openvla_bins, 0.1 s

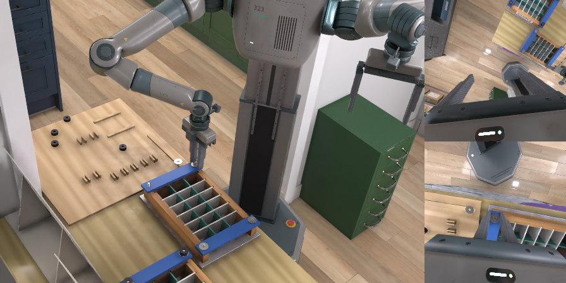R -55 72 2037, -7 75 65, 64 54 -55, 28. L 425 -75 1474, -7 76 65, -96 -24 17, 128. Base. Camera 2320, 7 -76 -65

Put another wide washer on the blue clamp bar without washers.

128 128 128 128 128 128 77 128 128 128 128 128 128 255 128 128 128
